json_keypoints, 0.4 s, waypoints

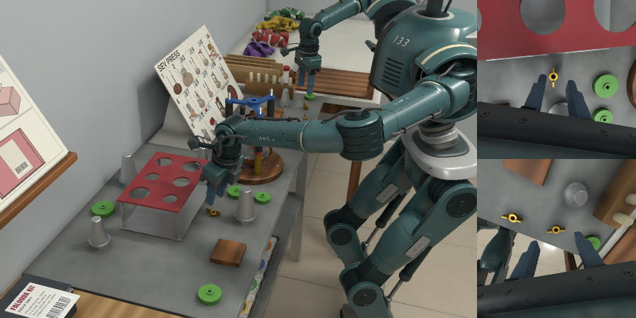R 256 -397 87, 0 0 -100, 29 -96 0, 56. L 588 208 62, 19 -15 -97, -62 -79 0, 32. Base. Camera 598 1271 828, -5 -85 -53, -100 6 1
{"right": {"points": [256.1, -396.6, 207.1, 245.0, -360.1, 87.1, 267.3, -433.2, 87.1]}, "left": {"points": [564.4, 227.1, 177.8, 571.6, 187.9, 61.6, 603.7, 229.1, 61.5]}, "base": [0.0, 0.0, 0.000]}

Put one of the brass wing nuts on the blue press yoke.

{"right": {"points": [249.2, -396.0, 174.3, 242.0, -358.5, 54.3, 256.6, -433.6, 54.3]}, "left": {"points": [568.3, 230.0, 172.2, 576.3, 190.0, 56.4, 608.8, 230.9, 56.3]}}
